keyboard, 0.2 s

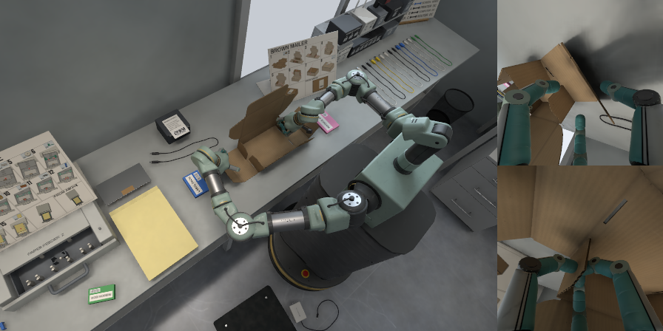R 308 1147 850, -27 91 32, -77 0 -64, 0, tips 0 -12 131, 2 3 132, -7 3 132. L 44 1120 606, 39 84 36, -68 53 -50, 70, tips 0 43 145, 37 -21 145, -38 -21 145. Base. Camera 1190, 11 87 48, 99 -12 0

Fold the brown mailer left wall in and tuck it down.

R> z13 L> d15 f11 w12 i2 e1 l3
